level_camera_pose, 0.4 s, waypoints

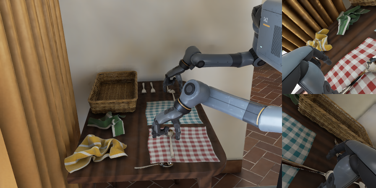R 149 604 1441, -1 100 0, -99 -1 17, 47, tips 17 3 125, 27 89 125, 6 44 75, -13 40 67. L 69 580 925, 0 100 0, 99 0 -11, 49, tips 17 -2 124, 27 -90 126, 6 -44 75, -13 -41 66. Base. Camera 648, -2 40 92, 100 4 0
R537651610499600500401499517047t500500500i500500500m500500500r500500500 L517645481500600500599500489049t500500500i500500500m500500500r500500500 B500500500

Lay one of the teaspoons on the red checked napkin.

R537652610499600500402499518028t500511498i498481500r500500499 L515645475500600500594500465026t500484500i499516499
